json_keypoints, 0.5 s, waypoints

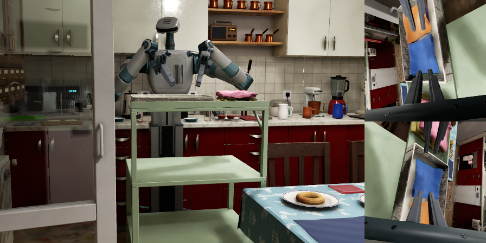R 753 -109 1251, 60 36 -71, 76 0 65, 15. L 752 30 1250, 62 -31 -72, -76 0 -65, 15. Base. Camera 2793 -467 1301, -97 20 -12, 20 98 1
{"right": {"points": [680.5, -151.9, 1336.6, 739.5, -108.9, 1239.7, 766.4, -108.9, 1262.5]}, "left": {"points": [677.5, 66.5, 1336.8, 738.4, 29.6, 1238.7, 765.2, 29.7, 1261.6]}, "base": [0.0, 0.0, 0.000]}

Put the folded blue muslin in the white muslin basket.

{"right": {"points": [682.6, -155.2, 1364.5, 734.3, -111.9, 1263.8, 762.8, -111.9, 1284.5]}, "left": {"points": [680.2, 70.0, 1366.4, 733.3, 33.0, 1263.8, 761.7, 33.1, 1284.5]}, "base": [0.0, 0.1, 0.000]}
